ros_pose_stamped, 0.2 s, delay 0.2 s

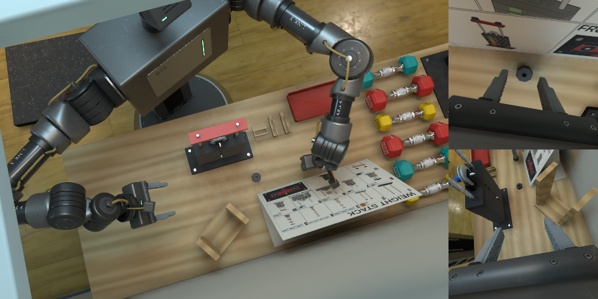R 389 -274 286, 26 59 -77, 91 -41 0, 72. L 593 167 50, -1 0 -100, -51 -86 1, 54. Base. Camera 529 -188 1311, -14 12 -98, 65 76 0
right_pose: {position: {x: 0.3890, y: -0.2737, z: 0.2860}, orientation: {x: -0.790, y: -0.510, z: -0.286, w: 0.186}}
right_gripper: {position: 0.0720}
left_pose: {position: {x: 0.5930, y: 0.1665, z: 0.0498}, orientation: {x: 0.964, y: -0.265, z: -0.005, w: 0.002}}
left_gripper: {position: 0.0535}
base: {forward: 0.0000, left: 0.0000, turn_left: 0.000}

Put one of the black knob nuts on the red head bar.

right_pose: {position: {x: 0.3886, y: -0.2740, z: 0.2860}, orientation: {x: -0.790, y: -0.510, z: -0.287, w: 0.186}}
left_pose: {position: {x: 0.5923, y: 0.1662, z: 0.0468}, orientation: {x: 0.964, y: -0.267, z: -0.004, w: 0.002}}
base: {forward: -0.0001, left: 0.0000, turn_left: 0.000}
